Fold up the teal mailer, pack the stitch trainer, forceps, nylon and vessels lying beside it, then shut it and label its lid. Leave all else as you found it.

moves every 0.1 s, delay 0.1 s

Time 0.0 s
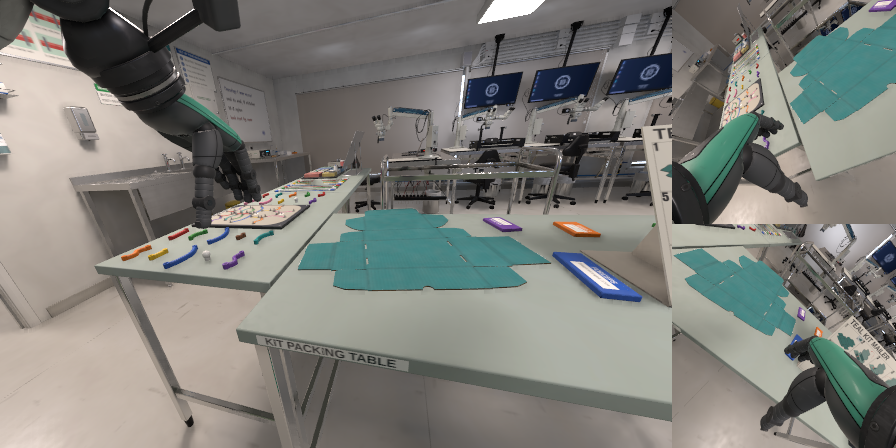C520 R580512282500600500515500599096t515488623i521606624m504606625r487607622l472604602e624517211 L465514328500600499485500401096t515512623i521394624m504394625r487393622l472396602e397510269 E510493

hold
R500497499 L500497499
R500493498e500496501 L500492498e502499502
R500487497501500500500e500491501 L500486498501500500500e503496503
R499482497e499485499 L499481497e503490501
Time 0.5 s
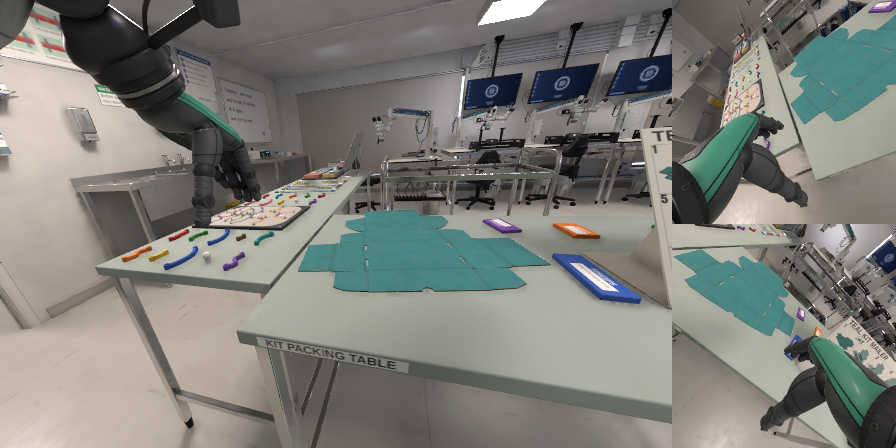C520 R580512282500600500515500599096t515488623i521606624m504606625r487607622l472604602e624518212 L465513328500600500485500401096t515512623i521394624m504394625r487393622l472396602e398511270 E510493

R499478497e498480498 L499478497e503485499
R500475499e498479501 L499476498500500500500e505484500
R500472500501500500500e497475499 L501472500e506479498
R500477499e498477497 L500477500e504480497
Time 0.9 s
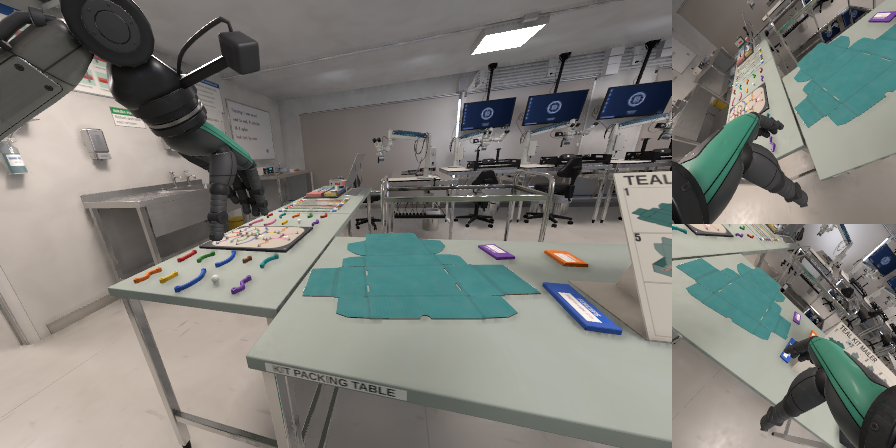C516 R581514288500600501515499599096t515488623i521606624m504606625r487607622l472604602e625523218 L466516334500600501484501401096t515512623i521394624m504394625r487393622l472396602e401519277 E510493

R500479499e498477495 L500479499e503480496
R500478500e498476495 L500478499e502479495
R500480500e498477495 L500480500e502480495
R500481500e498478495 L500481500e502481495
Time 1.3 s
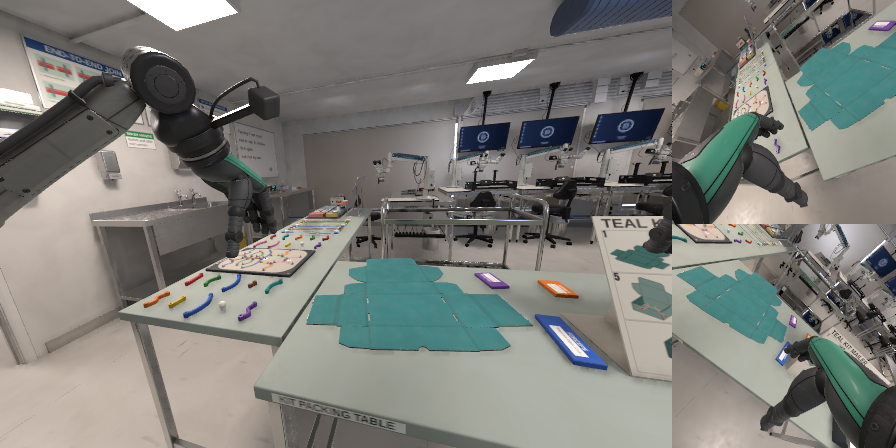C512 R583518294500600502516498599096t515488623i521606624m504606625r487607622l472604602e625527223 L468520341500600501484501401096t515512623i521394624m504394625r487393622l472396602e404523283 E510493

R500481500e498479495 L500481500e502482494
R500481500e498479497 L500481500e502482496
R500481500e498479497 L500481500e503482495
R500479500e498477496 L500479500e503479495
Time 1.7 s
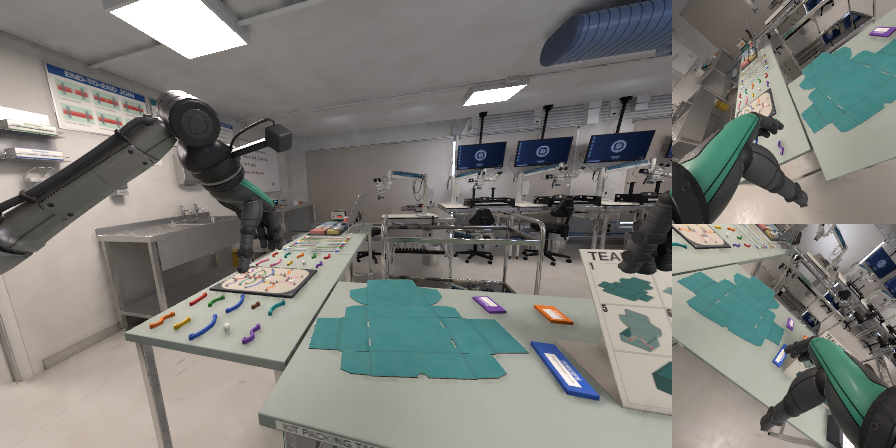C509 R584522300500600502516498599096t515488623i521606624m504606625r487607622l472604602e625529227 L469523347500600500483501401096t515512623i521394624m504394625r487393622l472396602e406526287 E510493

R500477499e498475495 L500478500e503478494
R500477499e497475495 L500478500e503478494
R500478500e497475496 L500478500e504477495
R500479501e497476496 L500478501e504478495
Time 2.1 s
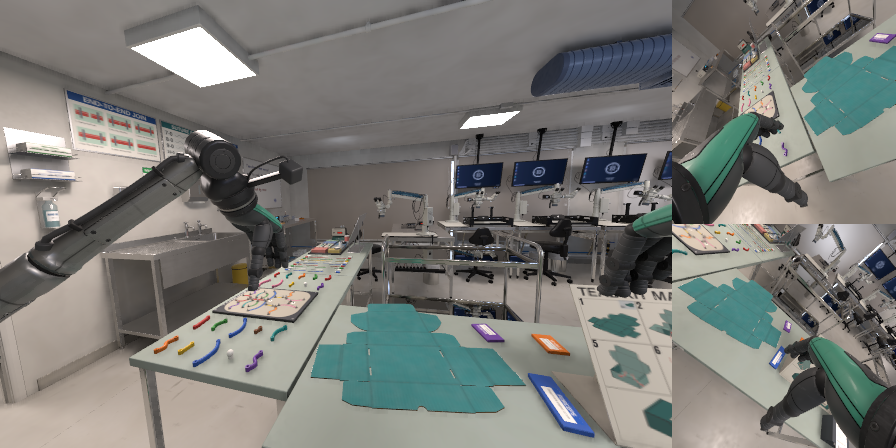C506 R585526306500600502516498599096t515488623i521606624m504606625r487607622l472604602e625533232 L470528354500600501483501401096t515512623i521394624m504394625r487393622l472396602e409531292 E510493

R500479501e497476496 L500479501e504479495
R500477501e497475497 L500479500e504479495
R500476500e497475498 L500477500e505478496
R500477500499500500500e497476498 L500477500e505478496
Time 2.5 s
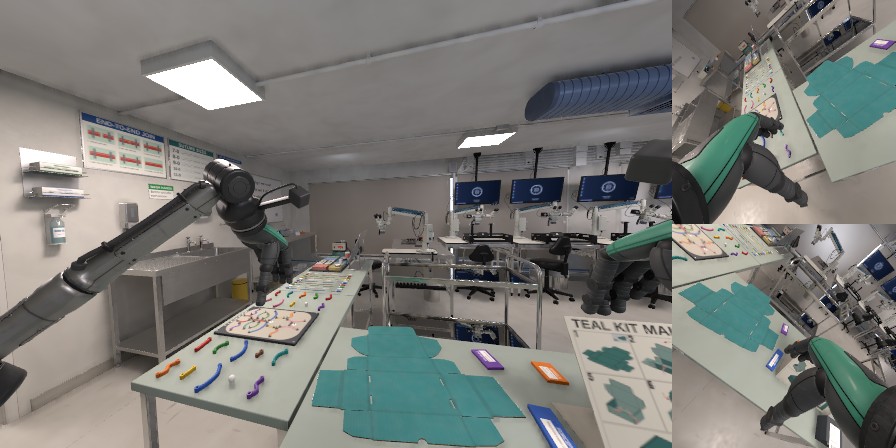C502 R586529313500600502516498599096t515488623i521606624m504606625r487607622l472604602e625536236 L472531360500600501483501401096t515512623i521394624m504394625r487393622l472396602e411535296 E510493

R500478501e497476499 L500478501e506479497
R500478501e497477499 L500479501e507480497
R501479501e497478498 L501480501499500500500e507481498
R501483501e498481498 L500483501e506485498
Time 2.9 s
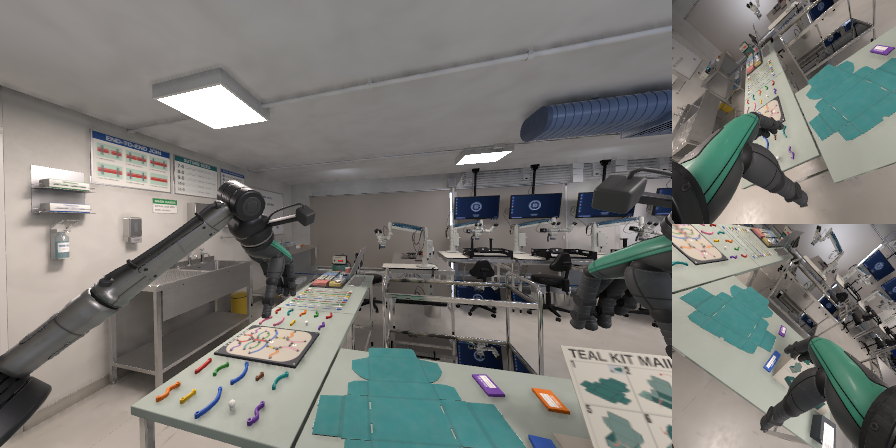C500 R587532318500600501516499599096t515488623i521606624m504606625r487607622l472604602e624538241 L473534366500600500483500401096t515512623i521394624m504394625r487393622l472396602e415538301 E510493

R500488501e499485498 L500488501e504489498
R500492501500500500500 L500493501e503495499
R500498501 L500499501e503501501
Le503503502
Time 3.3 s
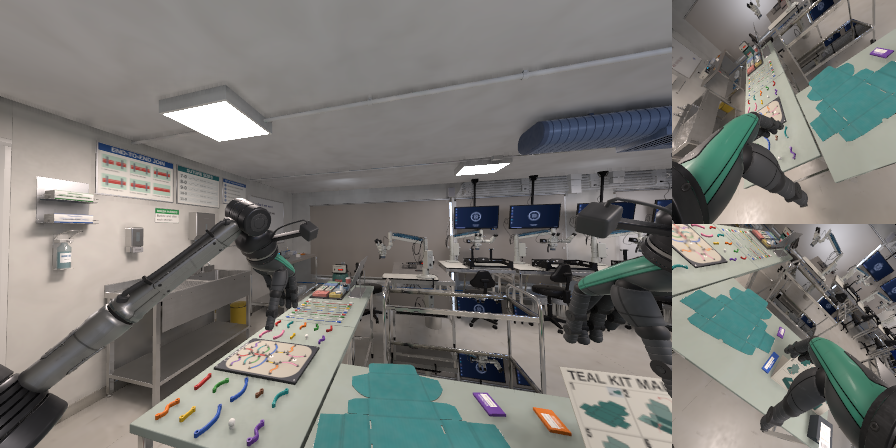C498 R588536322500600500516500599096t515488623i521606624m504606625r487607622l472604602e624539243 L473538370500600500483500401096t515512623i521394624m504394625r487393622l472396602e417541303 E510493

hold
hold
hold
hold
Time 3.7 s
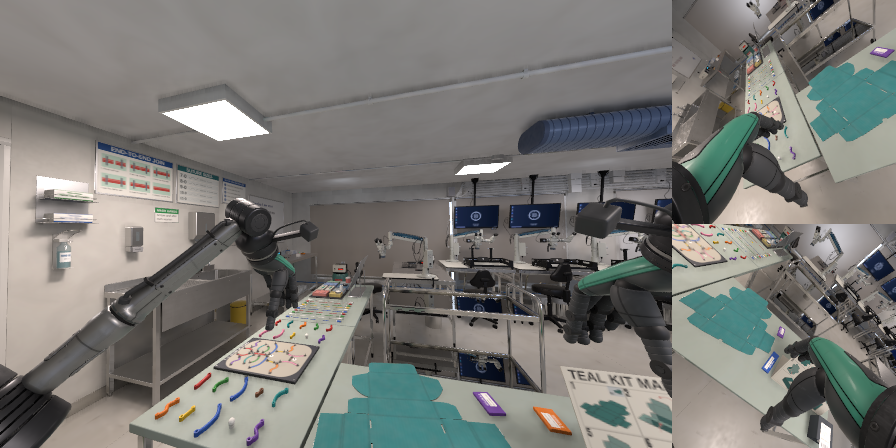C498 R588535322500600500516500599096t515488623i521606624m504606625r487607622l472604602e624539243 L474537370500600500483500401096t515512623i521394624m504394625r487393622l472396602e418541303 E510493

R498499499500500501500
R495501501500500504500
R491503502500500507500
R486504502500499511500
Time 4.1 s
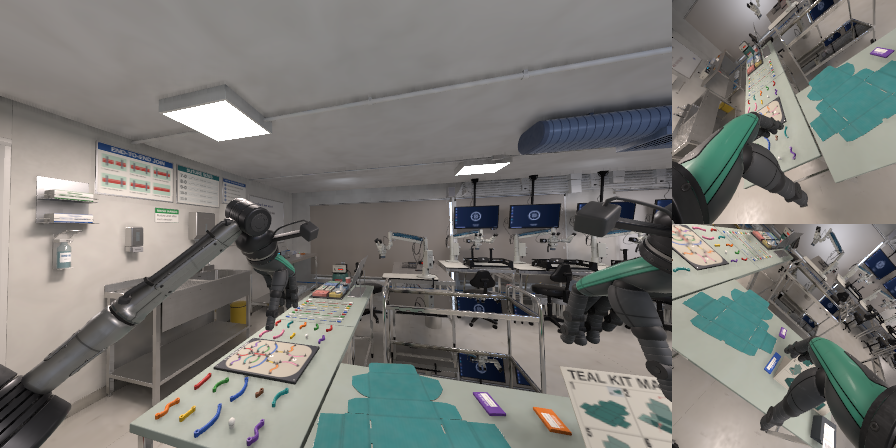C498 R586536322496600500517500599096t515488623i521606624m504606625r487607622l472604602e624539243 L474537370500600500483500401096t515512623i521394624m504394625r487393622l472396602e418541303 E510493

R481504502499499515500
R476505502498499520500
R472503502498500524500
R469501502497501528500
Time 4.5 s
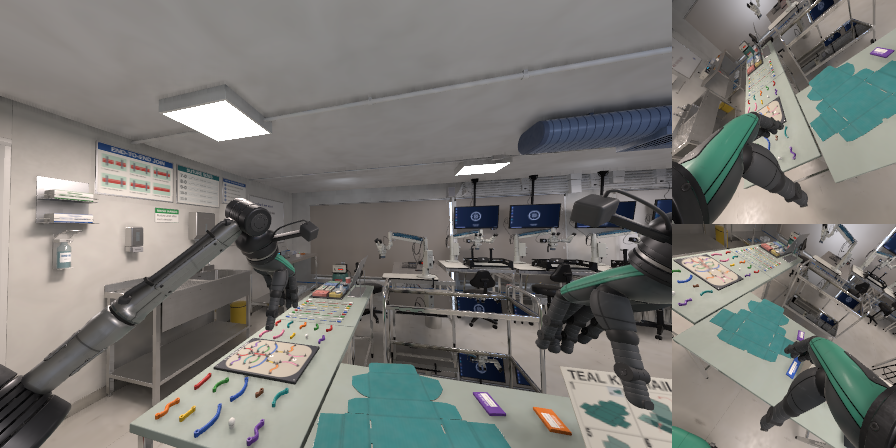C498 R577538323473596498515506599096t515488623i521606624m504606625r487607622l472604602e625541243 L474537370500600500483500401096t515512623i521394624m504394625r487393622l472396602e418541303 E510493

R467497501495502533500
R466493499492503537500
R466486498490505541500
R469479498487506544500
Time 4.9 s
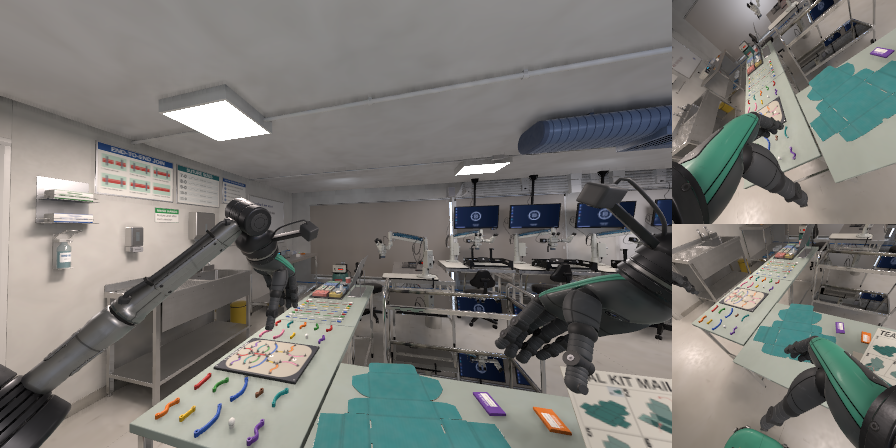C498 R561535323432573492512521597096t515488623i521606624m504606625r487607622l472604602e625546242 L473537370500600500483500401096t515512623i521394624m504394625r487393622l472396602e418541303 E510493

R475472500483507548500
R483465502479508551500
R493460506474509554500
R506457511470509557500
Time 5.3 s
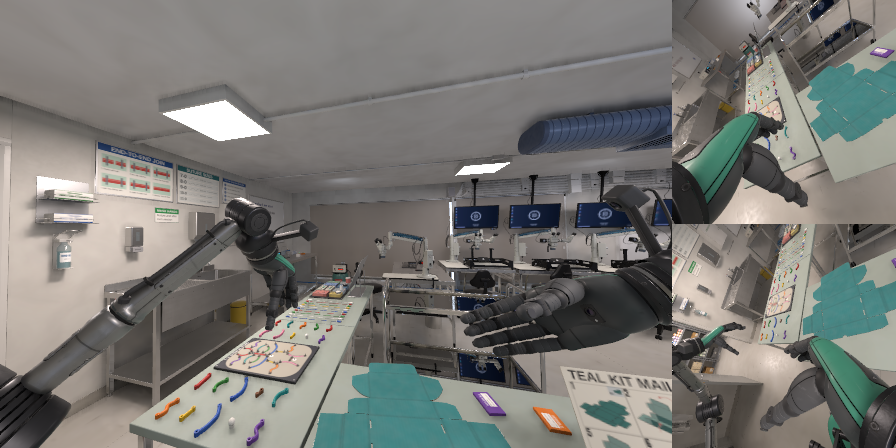C498 R551521323401511491497549587096t515488623i521606624m504606625r487607622l472604602e626551240 L474537370500600500483500401096t515512623i521394624m504394625r487393622l472396602e418541303 E510493

R520458517467509559500
R529462520464507559500
R526467520461501559500e501508492
R522474520458495558500e499507499
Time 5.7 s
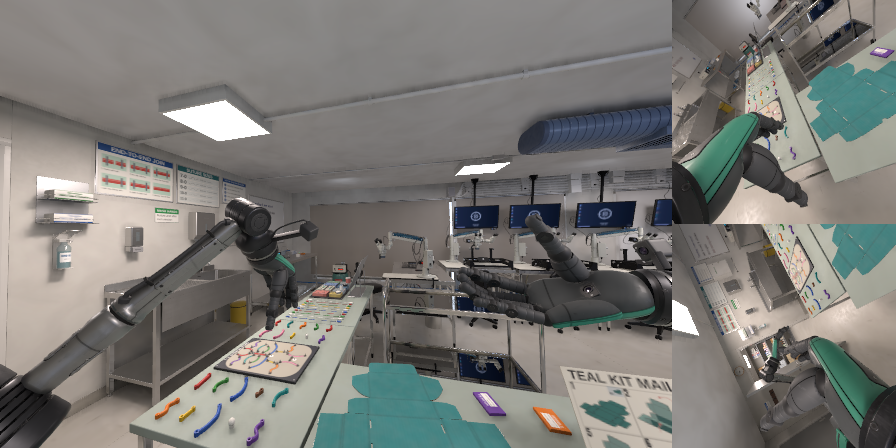C498 R560502331425435516455566559096t515488623i521606624m504606625r487607622l472604602e626556236 L474537370500600500483500401096t515512623i521394624m504394625r487393622l472396602e418541303 E510493

R520484523456491558500e499507500
R522496526454488559500
R523510530452486559500
R521522530452485558500
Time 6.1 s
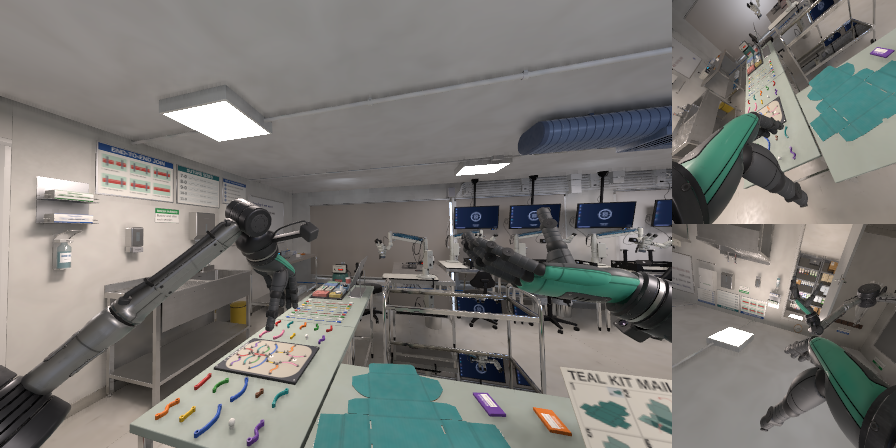C498 R571496343485421560406529515096t515488623i521606624m504606625r487607622l472604602e626559236 L474538370500600500483500401096t515512623i521394624m504394625r487393622l472396602e418541303 E510493

R525522528456491552500
R537511523464503541500
R545503515469511531500e504486493
R543505507470512525500e504485492
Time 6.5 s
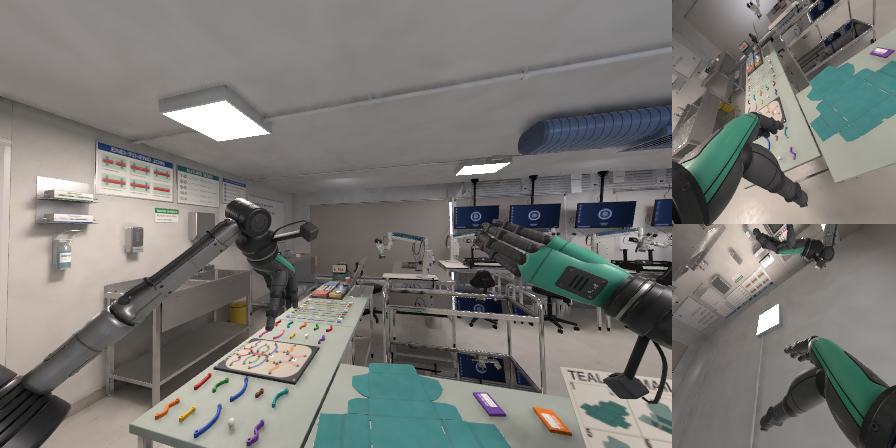C498 R586505355521470593406467510096t515488623i521606624m504606625r487607622l472604602e626560236 L474537370500600500483500401096t515512623i521394624m504394625r487393622l472396602e418541303 E510493

R539508499471511518500e504485491
R538507491473511511500e504484490
R535509483474510508500e504484487
R534528476470508518500e504488480
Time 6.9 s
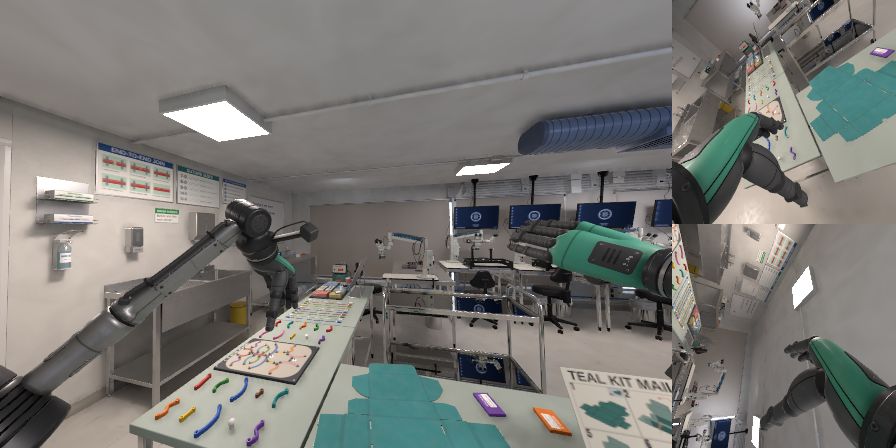C498 R602510354538515591420456541096t515488623i521606624m504606625r487607622l472604602e628554232 L474538370500600500483500401096t515512623i521394624m504394625r487393622l472396602e417541303 E510493

R531546469467509531500e504491471
R525553466468511537500e503491469
R516545468473513534500e501491474
R510537473477513529500e500491479
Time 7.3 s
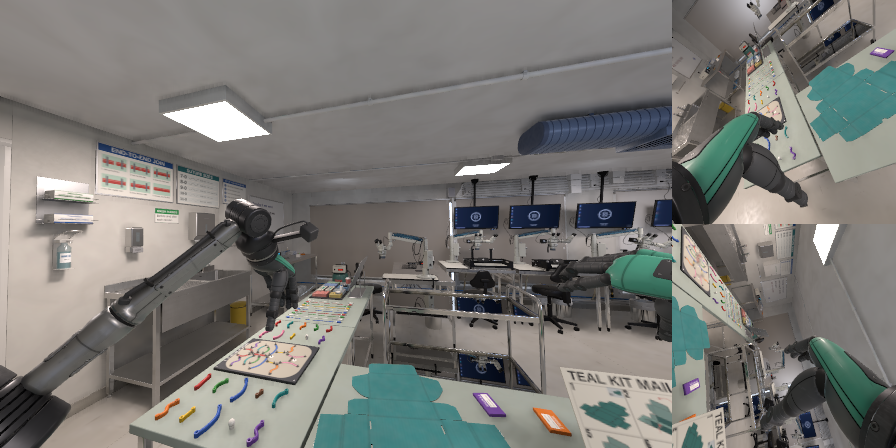C498 R614530341531566568447452570096t515488623i521606624m504606625r487607622l472604602e629549221 L474537370500600500483500401096t515512623i521394624m504394625r487393622l472396602e417541303 E510493

R505530477481513525500e500491483
R503525478483513521500
R501522480485512518500
R500516483488511515500
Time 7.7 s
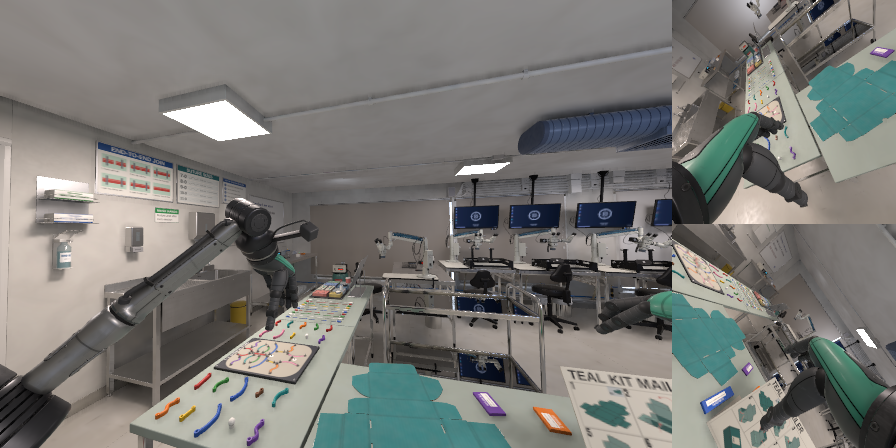C498 R615543330514589543478460589096t515488623i521606624m504606625r487607622l472604602e629545213 L473537370500600500483500401096t515512623i521394624m504394625r487393622l472396602e418541303 E510493

R499514486489509513500e498492492
R499510488491508510500e498492494
R499507491493506507500e498493496
R499506494495504505500e499497498
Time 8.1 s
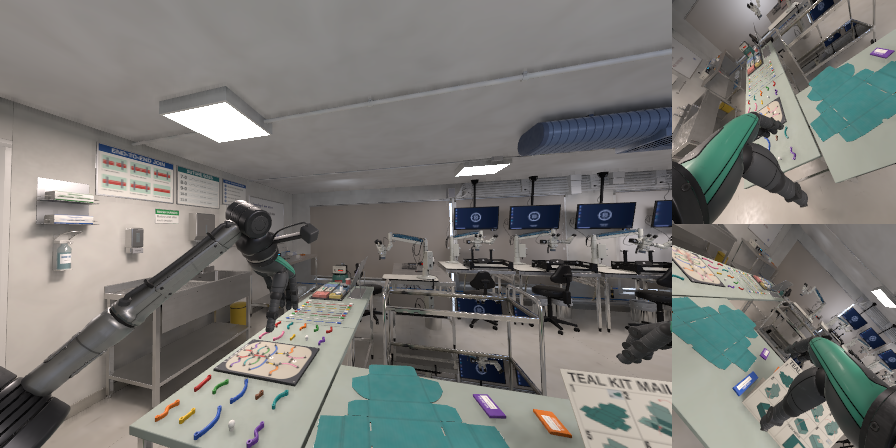C498 R615550324502596529496471596096t515488623i521606624m504606625r487607622l472604602e629542210 L474538370500600500483500401096t515512623i521394624m504394625r487393622l472396602e417541303 E510493

R500503497497502503500
R500501499499501501500
hold
hold
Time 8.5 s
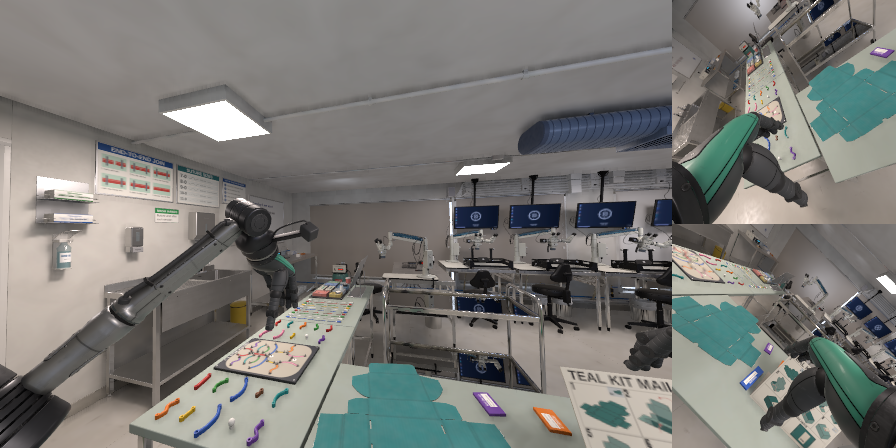C498 R614550323500597526500474597096t515488623i521606624m504606625r487607622l472604602e628541209 L474537370500600500483500401096t515512623i521394624m504394625r487393622l472396602e417541303 E510493

hold
E498502
E485519
E462548
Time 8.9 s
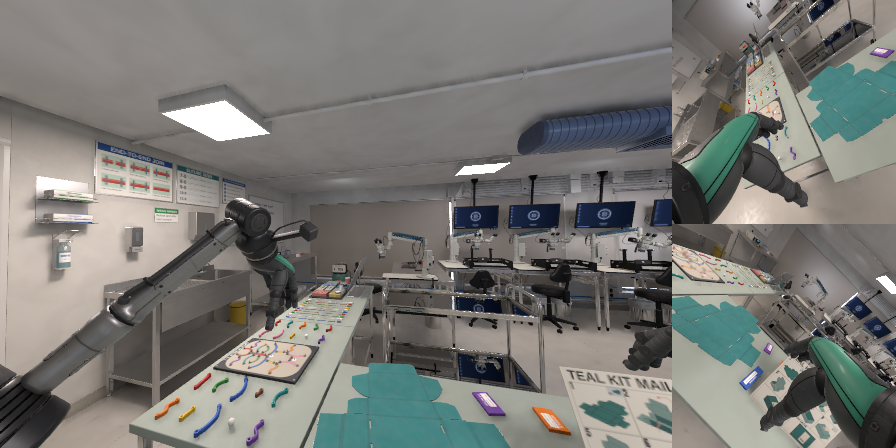C498 R614550323500597526499474597096t515488623i521606624m504606625r487607622l472604602e629540209 L473537370500600500483500401096t515512623i521394624m504394625r487393622l472396602e417541303 E510493

E436581
E416605
E412611
E424596
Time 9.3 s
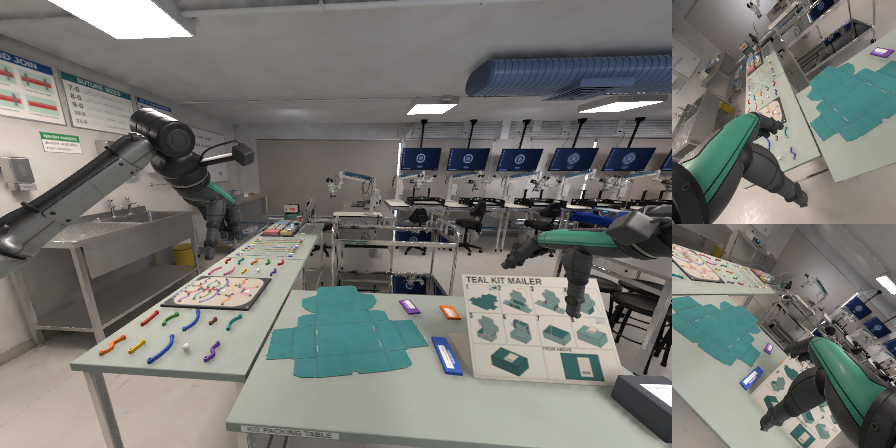C517 R587544349493597525475474593096t515488623i521606624m504606625r487607622l472604602e629534242 L439531359500600500508500400096t515512623i521394624m504394625r487393622l472396602e401534280 E495512

E449564
hold
hold
hold
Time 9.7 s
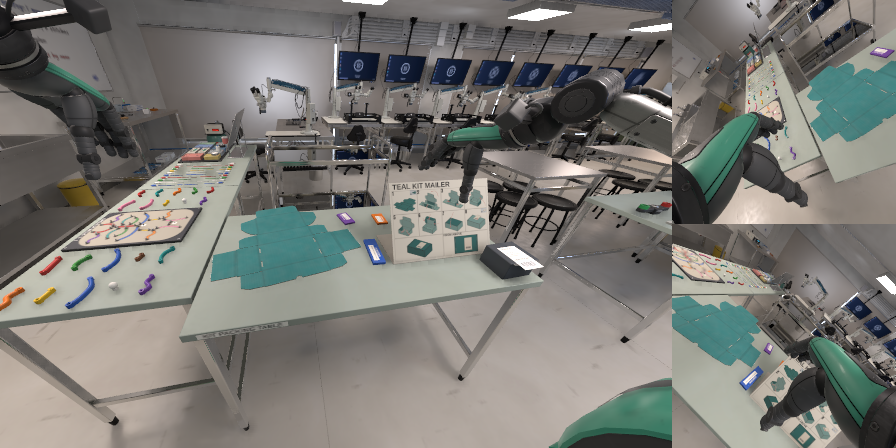C532 R559538366488597523455474586096t515488623i521606624m504606625r487607622l472604602e623528272 L412525344500600500530500405096t515512623i521394624m504394625r487393622l472396602e393529259 E482527

hold
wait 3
B503500499
B508500498
B514501496
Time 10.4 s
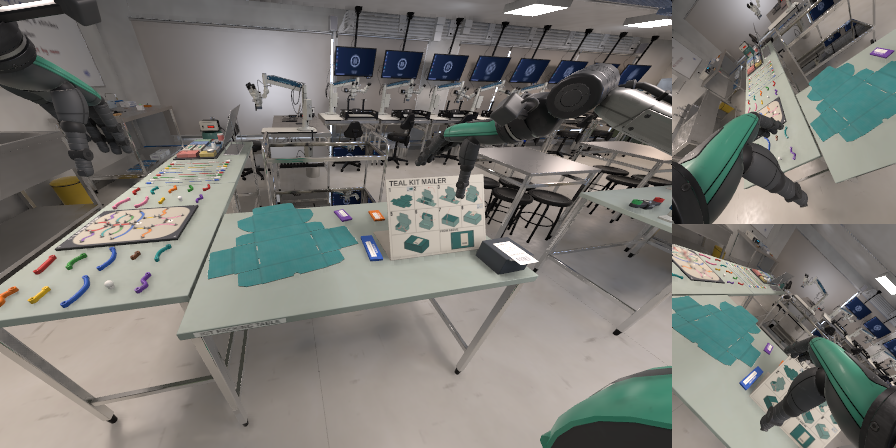C533 R558538367488597523455474585096t515488623i521606624m504606625r487607622l472604602e623528273 L411525343500600500530500405096t515512623i521394624m504394625r487393622l472396602e392529259 E482528

B520501495
L499501503499500500500 B526501493
L499501502 B531501492
R500500501 B535501491
